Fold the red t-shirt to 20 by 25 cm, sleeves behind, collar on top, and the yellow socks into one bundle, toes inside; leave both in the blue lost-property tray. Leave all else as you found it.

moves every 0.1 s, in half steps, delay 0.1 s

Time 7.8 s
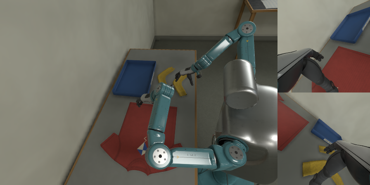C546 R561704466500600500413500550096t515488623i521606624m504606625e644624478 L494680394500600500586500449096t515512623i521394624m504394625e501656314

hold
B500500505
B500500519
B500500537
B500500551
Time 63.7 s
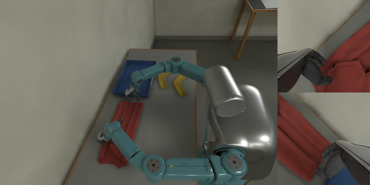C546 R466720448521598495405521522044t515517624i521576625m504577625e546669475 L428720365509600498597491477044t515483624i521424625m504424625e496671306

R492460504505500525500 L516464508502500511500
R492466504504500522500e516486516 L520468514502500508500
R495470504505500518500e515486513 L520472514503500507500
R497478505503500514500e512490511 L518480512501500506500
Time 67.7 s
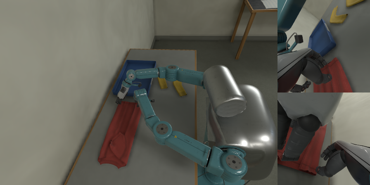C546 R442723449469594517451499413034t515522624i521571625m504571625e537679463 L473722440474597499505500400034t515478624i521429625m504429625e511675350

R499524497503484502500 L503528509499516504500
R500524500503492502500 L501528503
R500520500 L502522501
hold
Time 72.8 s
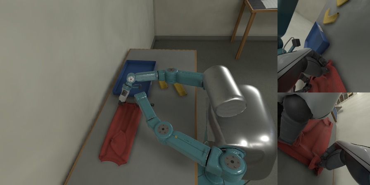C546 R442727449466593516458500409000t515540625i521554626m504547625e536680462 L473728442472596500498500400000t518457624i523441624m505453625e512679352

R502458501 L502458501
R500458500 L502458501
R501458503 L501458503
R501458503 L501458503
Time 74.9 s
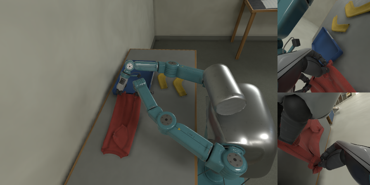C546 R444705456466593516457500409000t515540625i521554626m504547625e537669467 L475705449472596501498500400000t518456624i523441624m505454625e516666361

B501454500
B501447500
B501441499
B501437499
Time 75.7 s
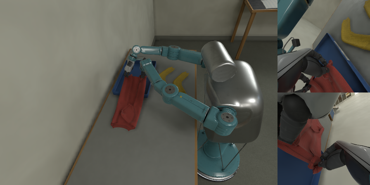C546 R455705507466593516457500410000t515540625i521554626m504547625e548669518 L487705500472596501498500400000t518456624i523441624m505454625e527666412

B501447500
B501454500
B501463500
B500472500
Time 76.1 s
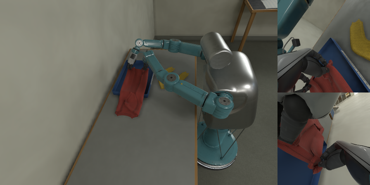C546 R460705528466593516457500410000t515540625i521554626m504547625e553670539 L491705521472596500498500400000t518456624i523441624m505454625e532666432

B500483500
B500493500
hold
hold
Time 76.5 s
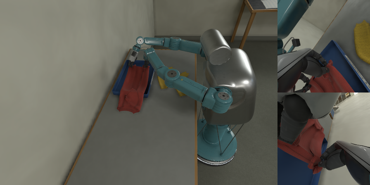C546 R461705532466593516457500410000t515540625i521554626m504547625e554670543 L492705525472596500498500400000t518456624i523441624m505454625e533666437

hold
hold
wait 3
R500506500 L500506500
R500512500 L499512502
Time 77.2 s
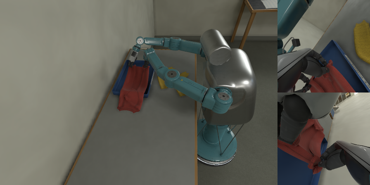C546 R461705532466593516457500410000t515540625i521554626m504547625e554670543 L492705525472596501498500400000t518456624i523441624m505454625e533667437

R499520502 L499520502
R498526503 L501526503e498506499
R499534502 L499532502
R499538502 L499536502
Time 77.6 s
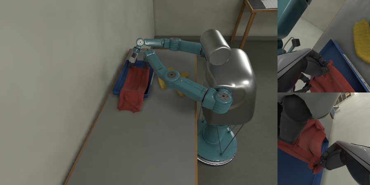C546 R460709533466593516457500410000t515540625i521554626m504547625e554673544 L492710525472596500498500400000t518456624i523441624m505454625e533668437

R499540502 L499540502
R499540502 L499540502
R500540500 L500538500
R500538500 L500538500
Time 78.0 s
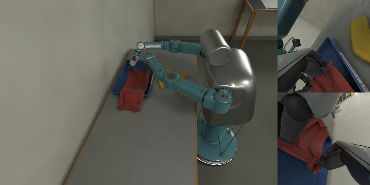C546 R460718533466593516457500410000t515540625i521554626m504547625e554677544 L492718526472596501498500400000t518456624i523441624m505454625e532673437

R500538500 L500540500
R500538500 L500538500
R500536500 L501536498
R501530498 L500530500
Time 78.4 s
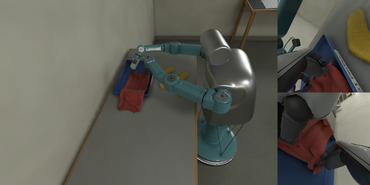C546 R460726533466593516457500410000t515540625i521554626m504547625e554681543 L492726526472596500498500400000t518456624i523441624m505454625e533678437

R501524498 L500524500
R500516500 L500516500
R498510499 L501510498
hold
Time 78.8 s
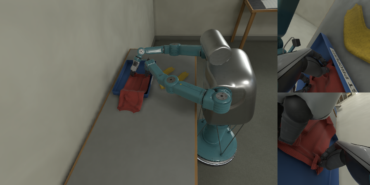C546 R460730533466592516457500410000t515540625i521554626m504547625e554683543 L492730526472596501498500400000t518456624i523441624m505454625e533680437

R500506500 L498504499
hold
hold
hold
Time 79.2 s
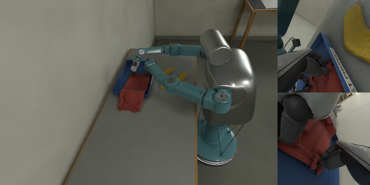C546 R460730533466592516457500410000t515540625i521554626m504547625e554683543 L492730526472596501498500400000t518456624i523441624m505454625e533680437

hold
R501504503t504534482i498479489m501491494 L502504501t501470484i497515494m500508494
R499504504t502518491i499491495m500502498 L501504503t499486493i497506498m499497498
R501502506t501494499i500509500m500516501 L501502506t498509500i498494501m499485501
R501502506t500482500i500517500m501523501 Lt497522501i499488502m499474503
R501502506t500479501i500517500m501521501 L502502504t497525501i500488501m500476501
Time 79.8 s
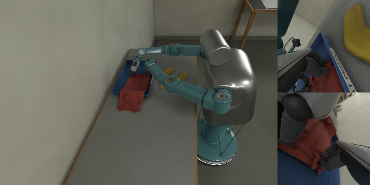C546 R461730533466593516457500410003t515539623i521558625m504555625e555683543 L492730526472596501498500400001t517458623i521438624m504446624e534680438

R501500506t500483500i500515499m501513500 L501500503i500489501m500486500
Ri499510499m500505500 L502500504t500506500i501493500m500497499
R501500506t500497500 L502500504e504492505
Rt500501500 L502500504e502492504
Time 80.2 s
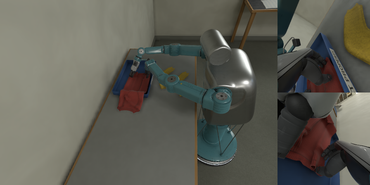C546 R461730534466593516457500410039t515520624i521576624m504572625e555683543 L493730527472596501498500400037t515479624i521426625m504428625e535679439

R501498506t500508500i500500501m500499500 Lt500499500e502496501
Rt501516497i500492500m500496499 L502500501501500498500t500498500i500498500
R501498506t502524494i500485498m500493498 L502500501t500493499i500503500m500502500
Rt502523493i500484497m500493498 L502500501t501488498i499508499m500504499
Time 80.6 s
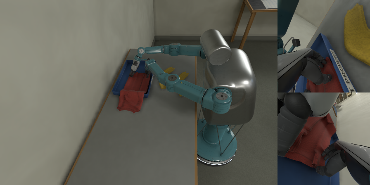C546 R461730535466593516457500410026t515530623i520573625m504569625e555683543 L493730527472596501498500400036t515477624i521425625m504428625e535679439

Rt501510497i500492498 Lt501485497i499510499m500505499
Rt500499502i500500501m500498501 Lt501491498
Rt499492504i500503502 Lt500498500i500503500m500503500
Rt499492503i500504501 Lt500503501i501500500
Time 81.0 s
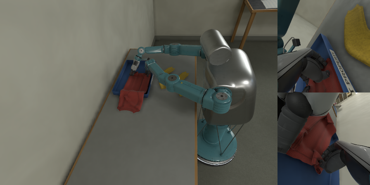C546 R461730536466593516457500410006t516543620i520563623m504564624e555683544 L493730527473596501498500400015t516464622i520435624m504433624e535678439

Rt499495503i500502501m500499501 Lt499504502i501498501
Rt500496502
Rt500497502i501501501 Lt500503501
R500494500 L500492500
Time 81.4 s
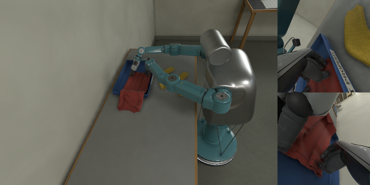C546 R461730536466593516457500410014t515536624i520566625m504563625e555683544 L493730527473596501498500400019t515468624i521433625m504435624e535678439

R500484500m500499500 L500484500
R500470500 L500472500m500501501
R499462497t500495500i500498500m500502500 L500462500t499508501i500497500m500495501
R499456497498502499500t500489500i500503500m500508500 L498456499500498500500t499509500i500496500m500494500
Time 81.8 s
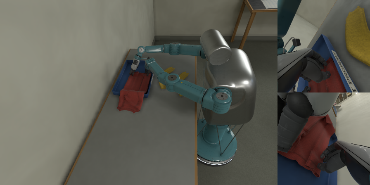C546 R461726536466593516457500410015t515534624i521567625m504562625e555681544 L493726527473596501498500400021t516469624i521433625m504435625e534676439

R499454497497504498500t500489500i500505500m500509500e499470502 L498456496500496500500t500507500m500494500
R501456496498506496500 L495456487499492497500
R502458494498510496500 L491458477499490497500
R504462491498510496500 L485460468499490497500
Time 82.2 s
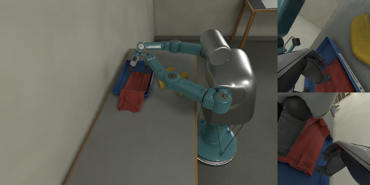C546 R461716535468594516454500411033t515523624i521571625m504571625e555675545 L492716526473596500502500400033t515477624i521429625m504429625e531670436

R504462491498510496500 L484464460499490497500e470470455
R505470489498510496500 L482468456499490497500
R505474489498508496500 L483476457501492498500
R506484492498506496500 L488484465501494498500
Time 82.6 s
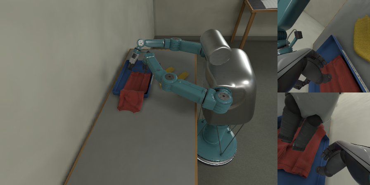C546 R462709533472595517448500415034t515523624i521571625m504572625e556672546 L489709517475597498509500400034t515477624i521429625m504428625e525665426

R505488493499504497500 L489488473499496497500
R502494497 L493494485
hold
hold
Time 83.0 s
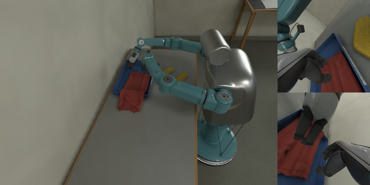C546 R463707532474595517446500416034t515523624i521571625m504572625e556671546 L487707513476597497511500401034t515477624i521429625m504428625e523664423

hold
hold
hold
R498500499
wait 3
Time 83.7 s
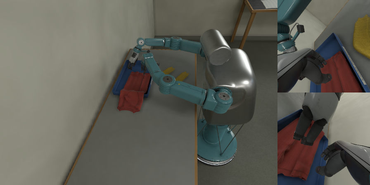C546 R463707531474595517446500416034t515523624i521571625m504572625e556671546 L487707513476597497511500401034t515477624i521429625m504428625e523664423

R511498495498502499500 L493498488
R522496489 L486496474501500503500
R537496482498502499500 L479494456
R547494474499504497500 L473494443501500503500
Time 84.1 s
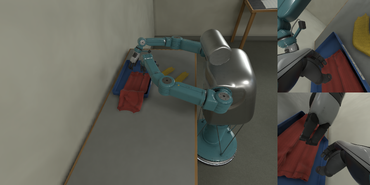C546 R467706529475595517445500417034t515523624i521571625m504572625e559671551 L484706508475597498511501401034t515477624i521429625m504428625e521664417

R557494466498504496500 L467494431499498502500e479492435
R560494459498504496500 L464494425498500503500e480492433
R558494455498504496500e532490531 L461494425499500504500e485496434
R552496453496504495500e524488521 L460496427
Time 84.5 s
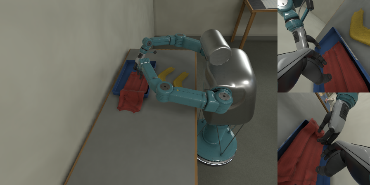C546 R479705521477596517442500419034t515523624i521571625m504572625e567671560 L477705493472596497512500401034t515477624i521429625m504428625e517663403

R542496449495504497500 L461496432499500502500
R532498449498506496500 L464500436498500503500
R519498450498504496500 L465500442499500504500
R509498451 L464500446499502504500
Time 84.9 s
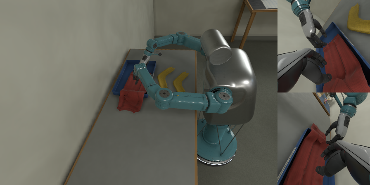C546 R486704510480597516439500421034t515523624i521571625m504572625e568669561 L469705479470595497512501401034t515477624i521429625m504428625e515664392

R501500445498496499500 L463502451499504504500
R496502439500492500500 L462504452499504504500
R490504430500492500500 L464504454499504504500
R487504423502492501500e463492458 L463506455499504504500
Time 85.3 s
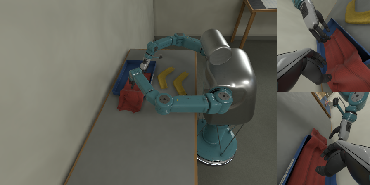C546 R486705497480597515442500419034t515523624i521571625m504572625e563669555 L461705469467594498509501400034t515477624i521429625m504428625e515667386

R487506416502490501500e461492451 L462508460501506506500e499506480
R487506413502490501500e461496447 L462510460501506506500
R486508411500492500500e461500440 L464510464501504506500
R484510409502492501500e461500432 L464512464501504503500
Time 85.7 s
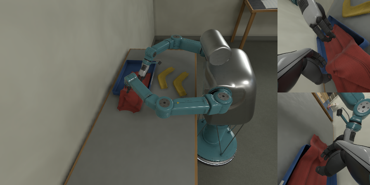C546 R483706479479597514447501415034t515523624i521571625m504572625e554668543 L453707460463593500505501400034t515477624i521429625m504428625e515668382

R483512408502492501500e465502430 L467514467499506504500
R483514411501490503500e468504430 L467518467499506504500
R483514415501490503500e472504430 L469518471501504506500
R485514419502492501500 L472518474501504506500
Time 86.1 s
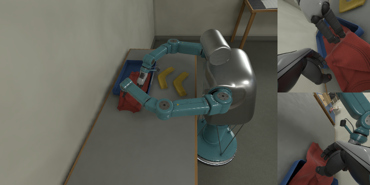C546 R479709460477596514453502412034t515523624i521571625m504572625e547668528 L446710454460592501501502400034t515477624i521429625m504428625e515672381

R485516427500492500500 L474520475501504506500
R485520434499492502500 L475522476499504504500
R485534441 L479534478
R486546447 L482544480500502500500
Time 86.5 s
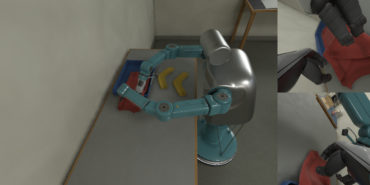C546 R475714446476596513458502409034t515523624i521571625m504572625e544671514 L441716449458591502498502400034t515477624i521429625m504428625e515675382

R487556455 L484550484
R489554463 L488548489
R491546474 L493538493
R492532483 L495526494
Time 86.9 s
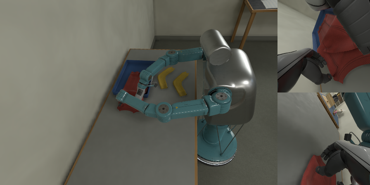C546 R473725438476596513458502409034t515523624i521571625m504572625e543677505 L438725446458591503498502400034t515477624i521429625m504428625e515681384

R497516491 L498514496
L500506500
hold
hold
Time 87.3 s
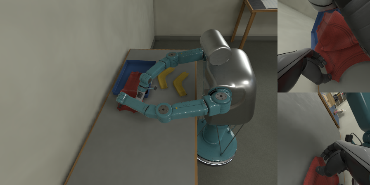C546 R473727437476596513458501409034t515523624i521571625m504572625e543679503 L438727446458591503498502400034t515477624i521429625m504428625e515682384

hold
R499506502 L500506500
R498514503 L500514500
R497518505 L500518500
R496518502 L500516500
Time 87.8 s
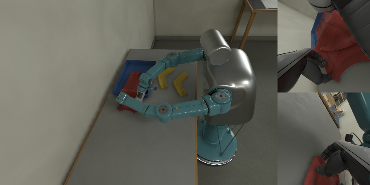C546 R472729437476596513458501409034t515523624i521571625m504572625e544680503 L438729445458591503498502400034t515477624i521429625m504428625e515683384

R498518503 L500516500
R499516502e501500498 L500516500
R498510503 L500512500
hold
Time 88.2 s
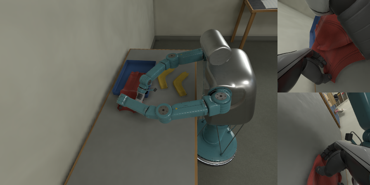C546 R472732438476596513458501409034t515523624i521571625m504572625e544680503 L438732446458591503498502400033t515477624i521429625m504428625e516684385

R500504500t500499500
Li500499501
hold
Rt500504500i500496500m500495500 Lt500496500i500503500m500505500
R499502502 L500506500i500505500
